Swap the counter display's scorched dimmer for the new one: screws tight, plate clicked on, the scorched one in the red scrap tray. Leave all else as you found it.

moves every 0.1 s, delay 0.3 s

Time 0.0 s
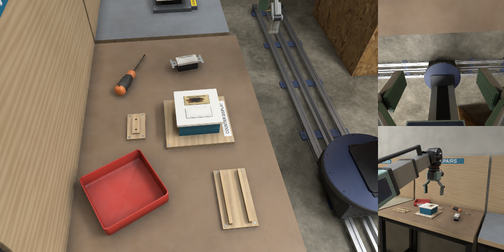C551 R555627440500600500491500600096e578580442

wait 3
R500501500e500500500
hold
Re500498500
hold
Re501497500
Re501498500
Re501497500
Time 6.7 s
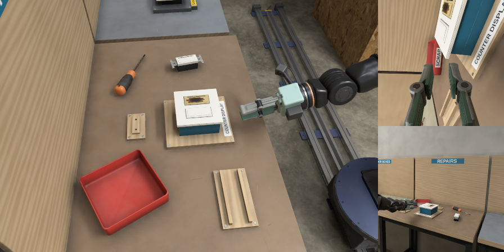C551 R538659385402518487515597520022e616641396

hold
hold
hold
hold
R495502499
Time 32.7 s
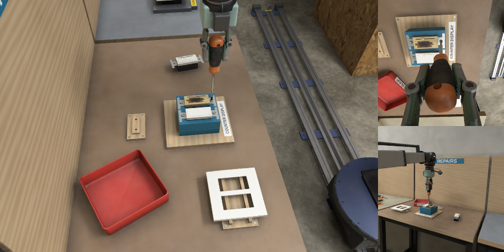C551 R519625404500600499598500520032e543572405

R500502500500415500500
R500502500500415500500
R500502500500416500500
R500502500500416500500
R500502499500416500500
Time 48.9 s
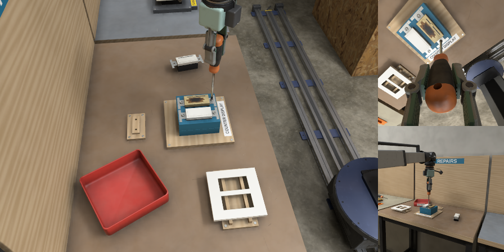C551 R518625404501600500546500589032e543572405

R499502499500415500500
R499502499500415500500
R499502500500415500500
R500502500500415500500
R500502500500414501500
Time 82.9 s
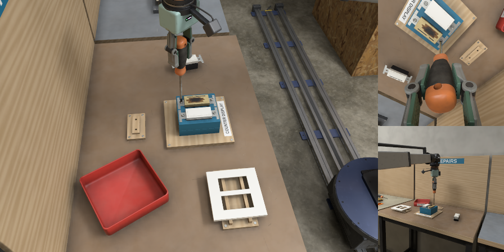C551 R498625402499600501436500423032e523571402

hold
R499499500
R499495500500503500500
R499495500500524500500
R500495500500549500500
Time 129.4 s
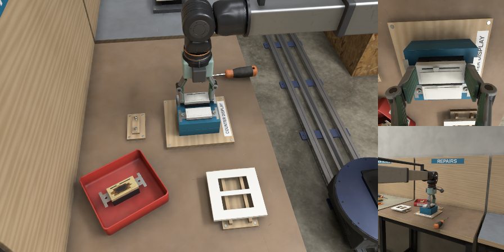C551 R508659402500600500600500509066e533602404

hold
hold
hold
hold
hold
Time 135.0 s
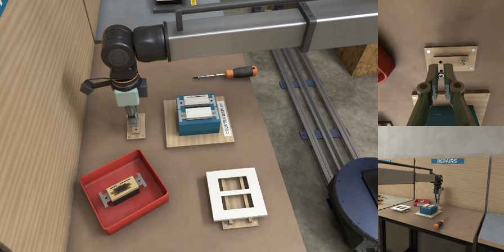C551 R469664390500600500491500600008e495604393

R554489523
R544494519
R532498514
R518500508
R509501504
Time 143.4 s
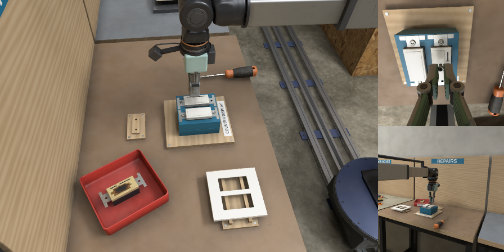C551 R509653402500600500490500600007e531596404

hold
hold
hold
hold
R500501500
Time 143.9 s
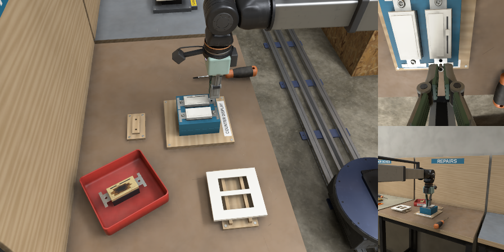C551 R520656404500600500490500600007e545599405

R500503500
R500506499
R500507499
R500507499
R500506500
R500505500
R500505500
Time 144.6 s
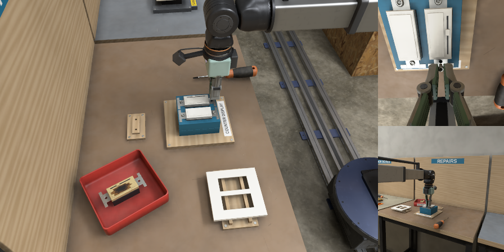C551 R520658404500600500491500600007e545601405

R500505500
R500505500
R500500500
hold
hold
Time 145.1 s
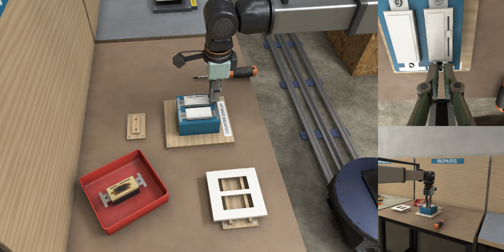C551 R520659404500600500491500600007e545601405

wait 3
R499501501
R499502501
R499502500
hold
hold
R500502499
R501500500
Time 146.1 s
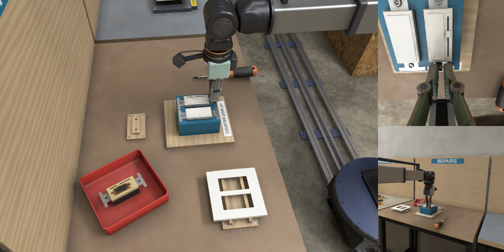C551 R520659404500600500490500600007e545601405

hold
R501500500
R501500501
hold
hold
R500500501
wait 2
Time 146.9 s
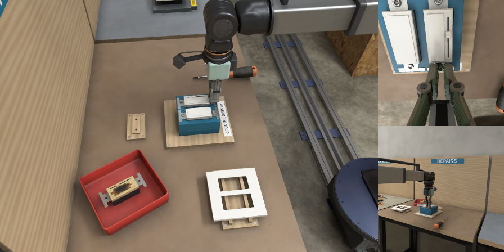C551 R520660404500600500490500600007e545602405

hold
R499500500
hold
R500500499
R500501499
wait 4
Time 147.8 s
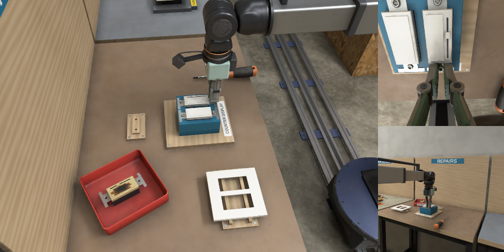C551 R520660404500600500491500600007e545602405

R501501500
hold
R500502500
R500502500
hold
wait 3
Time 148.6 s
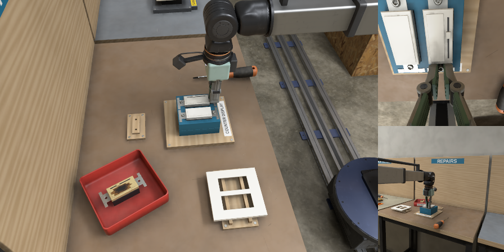C551 R520660404500600500491500600007e545602405

hold
hold
hold
hold
R501499499500500500512
hold
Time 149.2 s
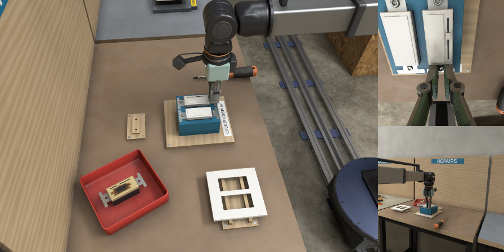C551 R520661404500600500491500600008e545603405

hold
hold
hold
hold
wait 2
R500493500
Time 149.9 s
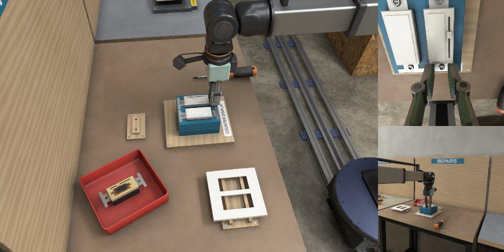C551 R520660403500600500491500600020e545603405

R501485502499500501534
R507479512496498508500
R516480526492496516500
R527489543489495527500
R536500557488495535500
R541510565490497540500
R544516569494501541500
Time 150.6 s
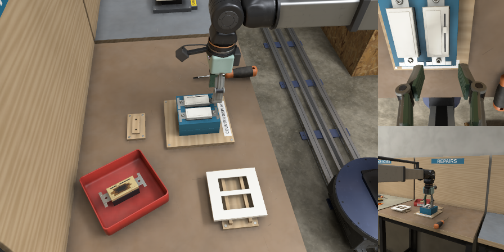C551 R522655408491599495488504599054e556598414

R544519569498505539500
R542521567501508534500
R535519556503509527500
R526516542504508518500
R516511525
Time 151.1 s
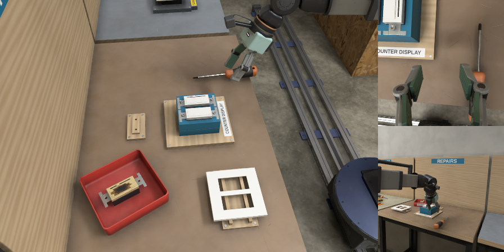C551 R536659430448584484483508598054e590609434

R507506512502503505500
hold
hold
hold
hold
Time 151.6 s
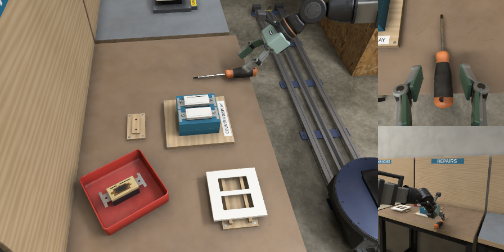C551 R547664445427568493490501600054e611620443

R500502499500500503500
R500504499499500506500
R499508499499500513500
R498510499498500518500
R498512500498500521500
R498512501498500520500
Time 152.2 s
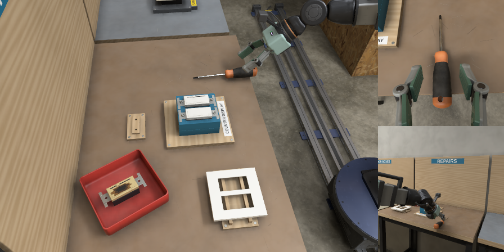C551 R547665445425566493491500600054e612622443

R499512502498501519500
R499511502498501518500
R499511501499501518500
R499511501499501519500
R499511501499501520500
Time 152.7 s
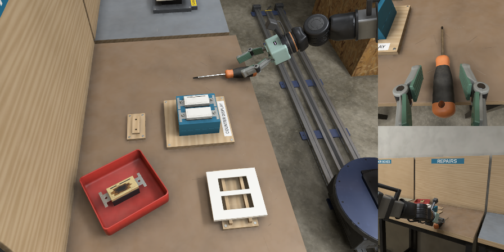C551 R546669445412546491490501599054e618634443

R499512502498501521500
R500511502498501520500
R500509502499501516500
R500506502499501511500
hold
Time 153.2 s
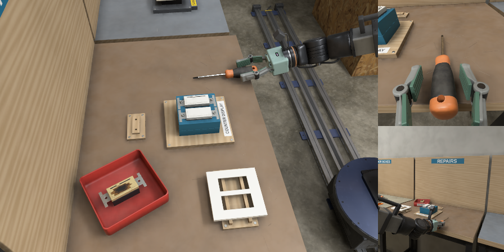C551 R545674445403522490490500600054e621649443

R500502501500500503460
R500500500500500501460
R500500500500500501460
R500500500500500500460
R500500500500500500490
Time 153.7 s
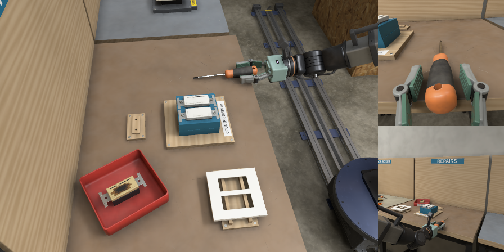C551 R545677445401507491491500600054e622659444

R500500500500500500490
R500500500500500500490
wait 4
R500494500
R500487499
R499474497503498501500
R497463494507494503500
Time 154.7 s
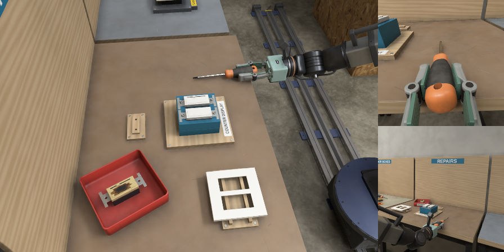C551 R545676445401507491491500600032e622659444

R492451487516487507500
R488444481524479510500
R484442474532472512500
R483444471537468512500
R482448469540466511500
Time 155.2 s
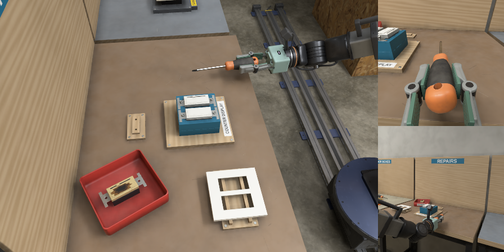C551 R544664443401505484484490598032e621651445

R483453469541465509500
R483459469542465506500
R483463470543465504500
R483466471544465501500
R483468472545466498500
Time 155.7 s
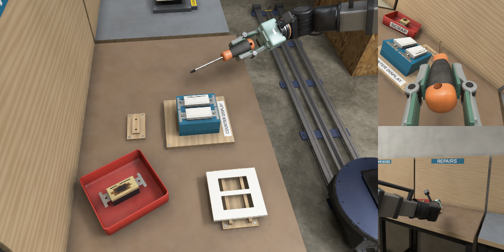C551 R536642430419512443449439560032e605628454

R483470472545467496500
R483472473545469493500
R482474474545471491500
R482477474546473489500
R482480475546476486500
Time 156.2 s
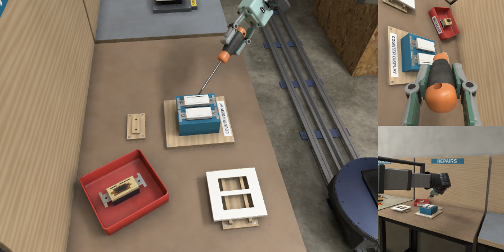C551 R530629419450553432435425489032e582599451

R482484475546478484500
R482488476545482483500
R483492478542485482500
R486495482535489485500
R490497487526493488500
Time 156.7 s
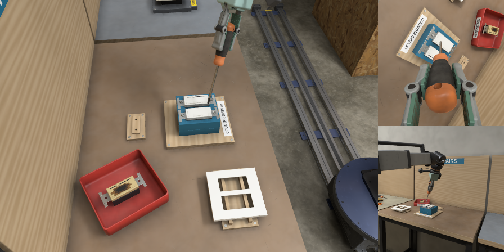C551 R523623410480590461437458435032e562577432

R494498492516496493500
hold
hold
hold
hold
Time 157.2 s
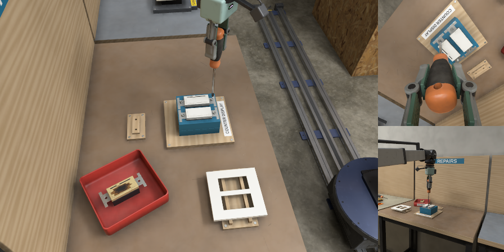C551 R519621404500600499442499418032e543568405

R500502500500500501500
R500505500
R500507501
R500507501500500502500
R500509501
R501510500500504501500
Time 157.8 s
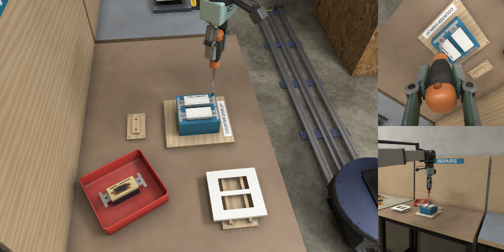C551 R519622404499600500443500418032e543569405

R501508500500525500500
R500505499500549500500
R500503500500569500500
R500503500500579500500
R500503500500583500500
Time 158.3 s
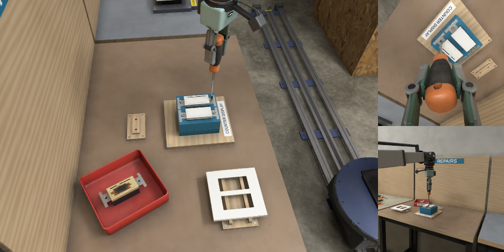C551 R519625404498600500433499425032e544572405

R500503499500584500500
R500503499500585500500
R500503499500585499500
R499503500500585499500
R499503500500585499500
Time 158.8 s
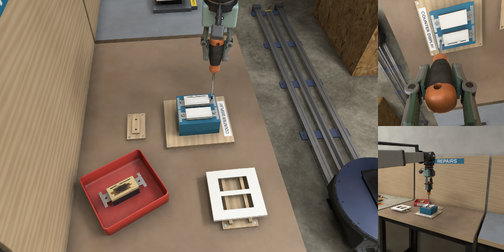C551 R519625404499600501402499519032e544572404

R500503500500585499500
R500503500500585500500
R500503500500585500500
R500503500500585499500
R499503500500585499500
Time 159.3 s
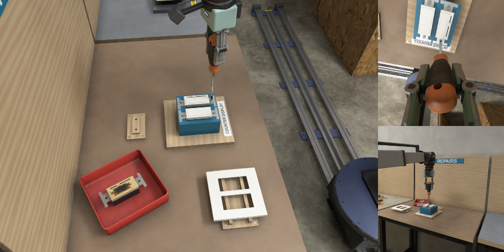C551 R519625403501600501475499597032e543572404

R499503500500585499500
R500503500500584500500
R500503500500584500500
R500503500499585500500
R500503500499585500500
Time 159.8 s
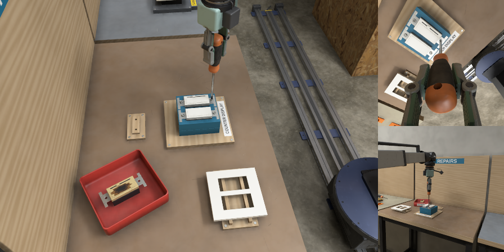C551 R518625403501600500583499555032e542572405

R500503500499585500500
R500503500499581500500
R500503500499560500500
hold
hold
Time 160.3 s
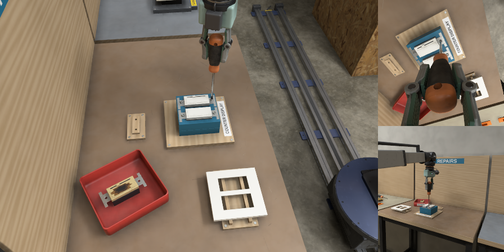C551 R519625404500600499591500459032e543572406

R499503499500506500500
hold
hold
hold
R500499500499500500500
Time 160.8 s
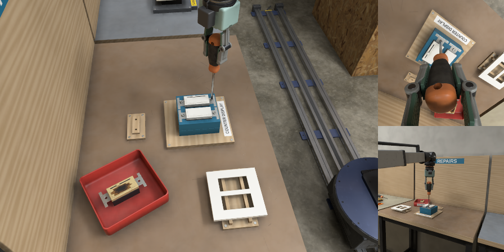C551 R519625404499600499567500426032e543572405

R500495500499496500500
R500495500499475500500
R500495500499451500500
R500497500500431500500
R500499500500421500500
R500499499500418500500
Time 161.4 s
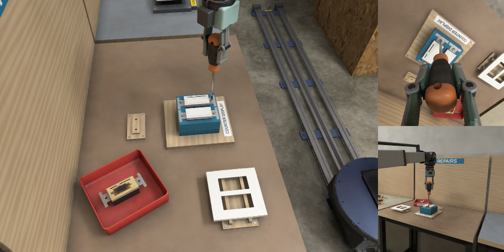C551 R518624403500600498571499429032e543571406

R500500499500417500500
R500500500500416500500
R500500500500416500500
R501500500500416500500
R501500500500416500500
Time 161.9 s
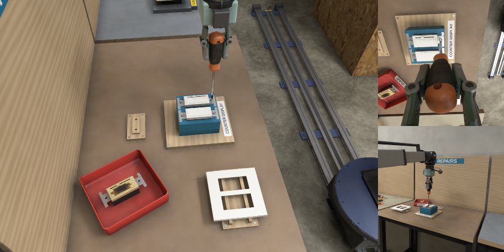C551 R518623403501600499595499531032e542570405

R501500500500416500500
R501500500500416500500
R500500500500416500500
R500500500500415500500
R500499500500415500500
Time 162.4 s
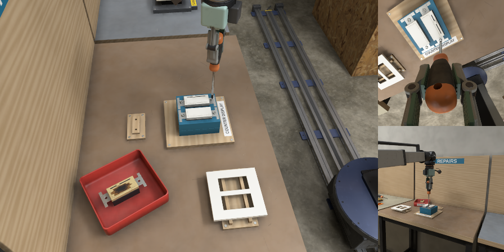C551 R519624403502600501514499599032e542570404

R500499500500415500500
R500499500500416500500
R500500501500416500500
R500500501500416500500
R500500501500416501500
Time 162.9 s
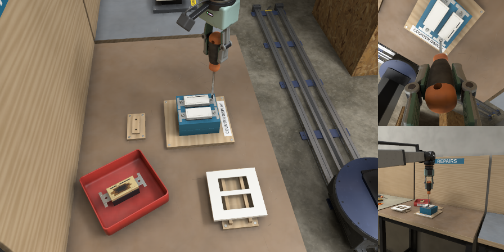C551 R519623403500600502423499564032e543570404

R500500500500416501500
R500500500500420500500
R500504500500441500500
R500507500500469500500
R500507500500509500500
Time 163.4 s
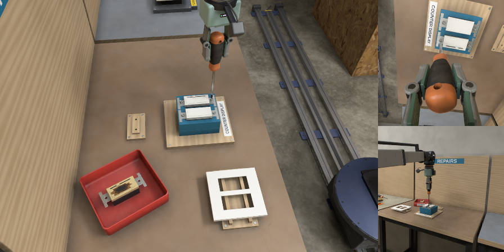C551 R519623404498600501409499458032e544570405

R500504500500544500500
R500503500500567500500
R500503500500579500500
R500503499500583500500
R500503499500585500500
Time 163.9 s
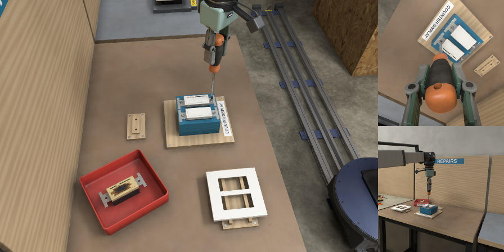C551 R519625404498600501422499438032e544572405

R500503499500585500500
R500503499500585500500
R500503500500585500500
R499503500500585500500
R499503500500585499500
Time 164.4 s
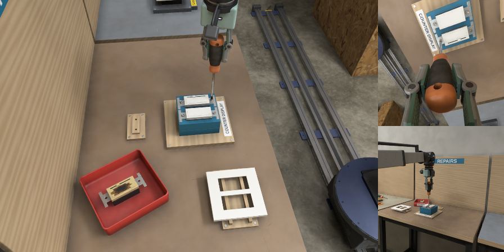C551 R519625403499600502409499541032e544572404

R499503500499585499500
R499503500500586500500
R500503500500586500500
R500503500500585500500
R499503500500585500500
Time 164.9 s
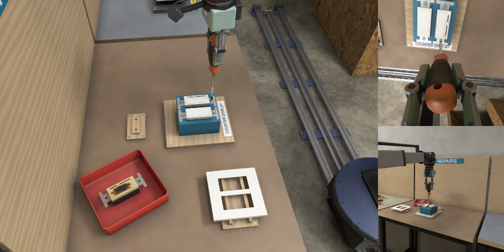C551 R519625403501600501497499600032e542572404

R499503500499585500500
R499503500499585500500
R500503500499585500500
R500503500499585500500
R500503500499586500500
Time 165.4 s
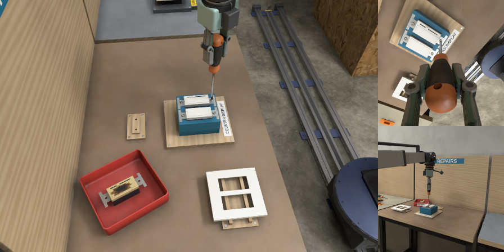C551 R518625403501600499589499546032e542572405

R499502500499582500500
R499499500499561500500
R499495500499532500500
R500495500500491500500
R500495500500457500500
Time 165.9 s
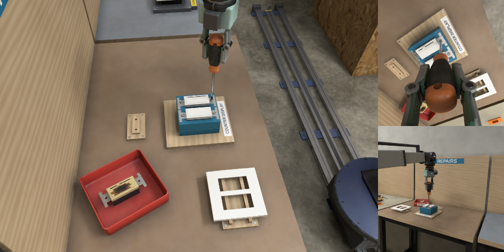C551 R519625404500600499581500441032e543572406

R501497500500433500500
R500499499500422500500
R500499499500418500500
R500500499500416500500
R500500500500416500500
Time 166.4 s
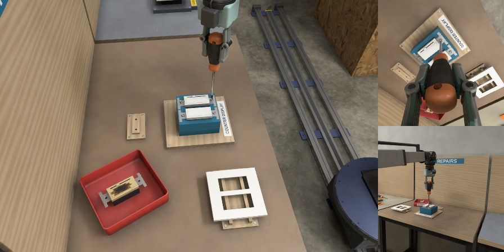C551 R518624404500600498590499456032e543571406

R500500500500416500500
R501500500500416500500
R501500500500416500500
R501500500500416500500
R501500500500416500500
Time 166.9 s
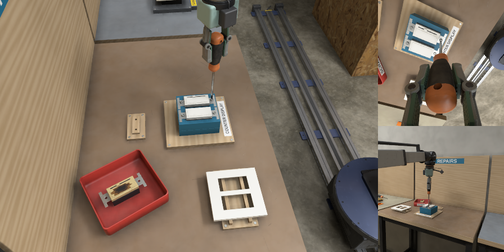C551 R518624403501600499572499569032e542571405

R500500500500416500500
R500500500500416500500
R500499500500416500500
R500499500500415500500
R500499501500415501500
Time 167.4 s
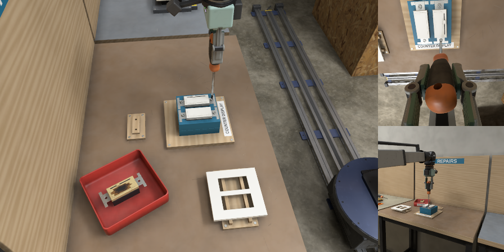C551 R519624403501600501480500598032e543571404

R500500501500415501500
R500500501500416501500
R500500500500416500500
R500500500500416500500
R500500500500420500500
